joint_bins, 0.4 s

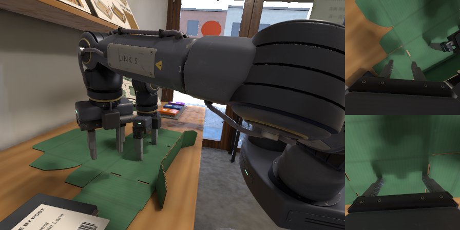R joints -9 75 51 63 -62 84 68, 516 90 835, -7 1 -100, -12 -99 0, 109. L joints 40 56 72 75 -66 88 -16, 563 270 910, 5 -11 -99, -69 -72 4, 50. Torso joints 447. Base. Camera 355 634 1125, 15 -95 -28, -98 -18 9

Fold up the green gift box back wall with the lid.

129 122 127 147 113 116 144 255 112 141 113 98 122 131 166 116 128 128 128 128
